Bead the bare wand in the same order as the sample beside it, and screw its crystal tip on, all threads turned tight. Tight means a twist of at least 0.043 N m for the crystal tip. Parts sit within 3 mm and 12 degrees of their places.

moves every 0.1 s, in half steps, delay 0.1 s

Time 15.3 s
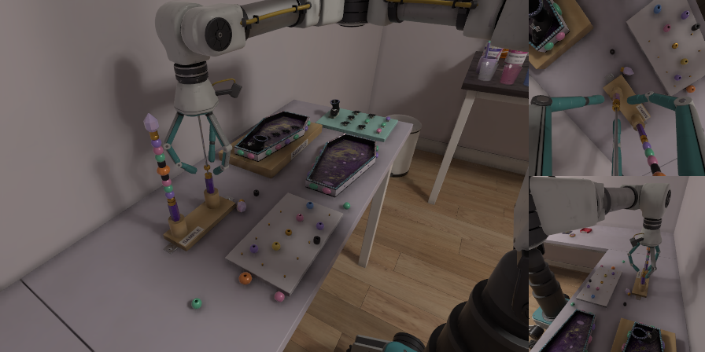C535 R463594392500600500484500401076t500452696i537521695m463521696e545515433

Ri521512498m479512498
Rt500492499
hold
R501494497t500501499i497499500m503498500
R501472497t500510500i492496500m508496500e499482498
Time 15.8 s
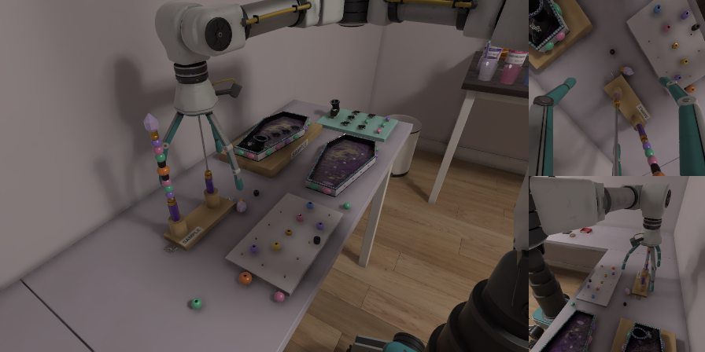C535 R463594392500600500484500401175t500405700i584548700m416548700e545515433

R501444497t500511500i490494500m510494500
R501408497t500511499i491495499m509495499
R501380497t500510499i491495499m509495499
R501362497t500511500i491495500m510494500e500432490
R501356497t500513500i490494500m511494500e500424486
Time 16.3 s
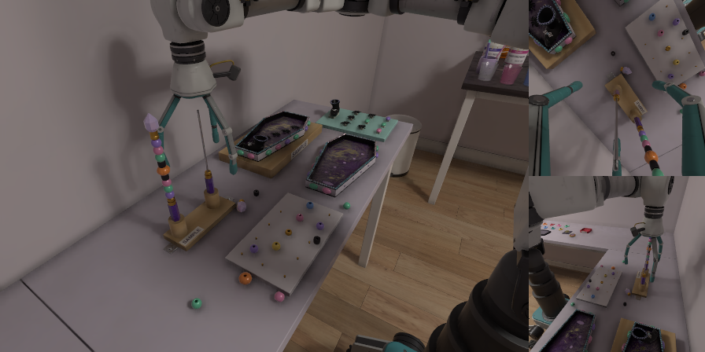C535 R463585392500600500484500401151t500419699i571542700m429541700e546509433

R499360496t500513500i490494500m511493500
R501370494t500512500i490494500m510494500
R508402487t500513500i490494500m511494500
R518442473t500512500i490494500m511494500
R535492452500498500500t500512500i490494500m511494500
